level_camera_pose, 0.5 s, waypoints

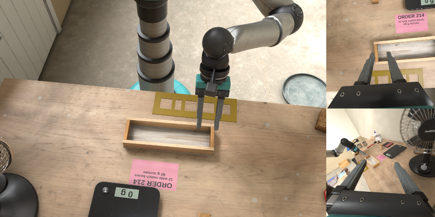R -424 560 506, 80 28 -53, -60 43 -68, 80. L 104 752 415, -4 91 -41, -99 1 11, 34. Camera 834, -2 85 53, 100 2 0
R394640376580528447440543432080 L526688354496591459401501511034

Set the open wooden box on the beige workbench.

L530688353497591459401502510034
